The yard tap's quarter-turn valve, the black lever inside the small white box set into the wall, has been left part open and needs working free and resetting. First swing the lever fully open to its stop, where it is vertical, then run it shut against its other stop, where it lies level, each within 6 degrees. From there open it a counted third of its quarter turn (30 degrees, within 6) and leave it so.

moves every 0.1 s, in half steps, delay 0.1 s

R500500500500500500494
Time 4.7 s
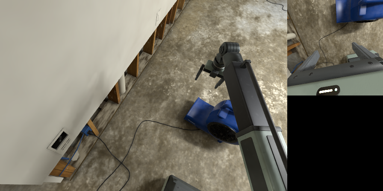C560 R605692386500600500589499454110e604625361

R482500504502496502500
R455500510506490503489
R423498515513484507500
R399496519517480510484
R389494516517478512500
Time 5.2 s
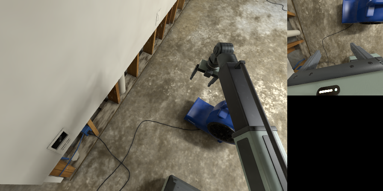C560 R588691389494599509594508466094e594625359

R385492515519478512494
R382490511519478512500
R382488509519478512494
R384488505517478512500
R382484501517478512495
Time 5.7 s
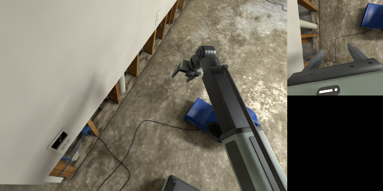C560 R560689392483596521597521486082e575625353

R383482497519480512500
R383480493519480512494
R384478488519480512500
R386478486517480512495
R386476482517482514500
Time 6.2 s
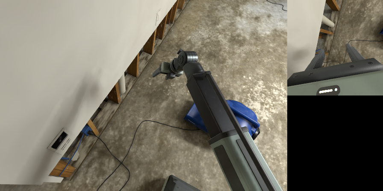C560 R530684390468589532595531508066e557625344

R388474480517482514494
R387472474517482514500
R389470472517482514495
R391468468519482514500
R392466466519484514494
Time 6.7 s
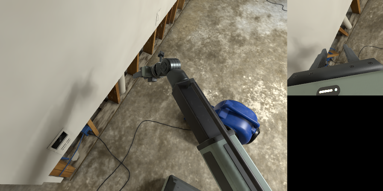C560 R500678383453579539588539528055e541625334

R394466459517484514500
R396466457517484514495
R399464455517486514500
R399462451516486517494
R403460447516486517500
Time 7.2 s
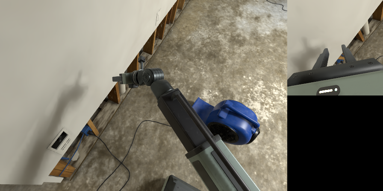C560 R473669372438566543578543546038e526625321

R404458442518486516495
R408458440517488514500
R410456438516488517500
R414456436516490517500
R415454431516490517500
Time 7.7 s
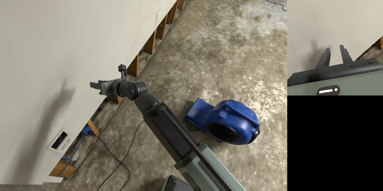C560 R449658356426550544566545560033e513625306

R419454427516490517500
R423452425516490517500
R424452421516492517500
R428452418514492517500
R434450416514492517500
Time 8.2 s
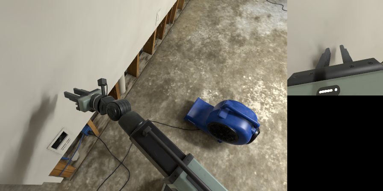C560 R428647336416533544555545571033e502625288

R438450413514494517500
R442450411514496517500
R445450409512496517500
R456456416510496517500
R465464429509498513500
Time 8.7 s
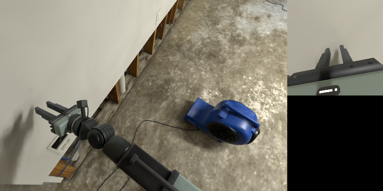C560 R414635313411515543545544577033e493625269

R478476454507498509500
R490488479
hold
hold
R500500500500500500500
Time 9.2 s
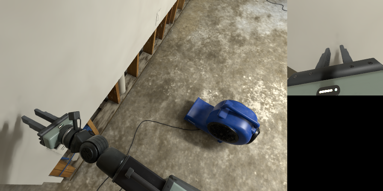C560 R411632307410511543543543579033e492625264

hold
R500506500e500506500
R500514500e500514500
R500522500e500522500
R500526500e500528500
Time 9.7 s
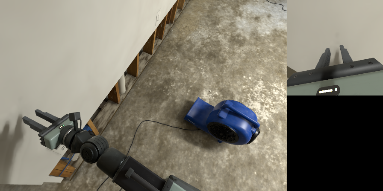C560 R411634307410511543543543579033e492627264

R500532500e500534500
R500540500e500540500
R500548500e500544500
R500552500e500546500
R500558500e500546500
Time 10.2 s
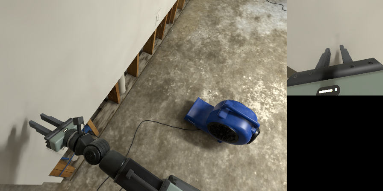C560 R411647307410511543543543579033e491638264

R500558500e500546500
R500554500e500546500
R500548500e500546500
R500550500e500546500
R500550500e500546500
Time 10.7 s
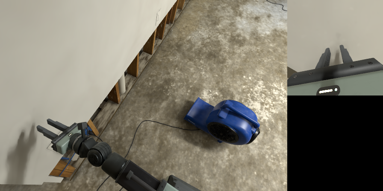C560 R411658307411512543544543579033e491650264

R500552500e500546500
R500552500e500546500
R500552500e500546500
R500550500e500546500
R502546500e500546500
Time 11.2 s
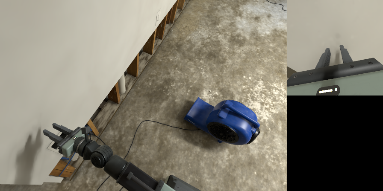C560 R411671307411513543544543579033e491663264

R502548500e500546500
R500550502e500546500
R500552502e498546502
R500552500e500546500
R500548500e500546500
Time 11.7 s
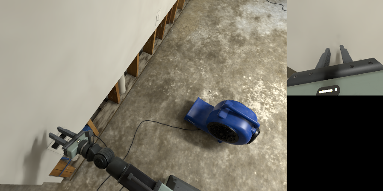C560 R411684307411512543544543579033e491675264

R500548500e500546500
R500550500e500546500
R500550500e500546500
R500550500e500546500
R500550500e500546500
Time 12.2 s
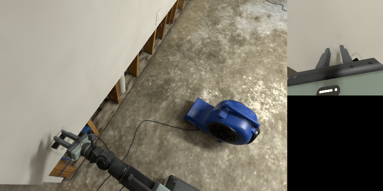C560 R411696307411512543544543579033e491688264

R500552500e500546500
R500550500e500546500
R500550500e500546500
R500552500e500546500
R500550500e500546500
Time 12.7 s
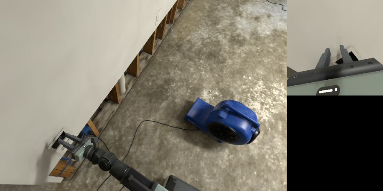C560 R411710307411512543544543579033e491700264

R500548500e500546500
R500548500e500546500
R500550500e500546500
R500550500e500546500
R500548500e500546500
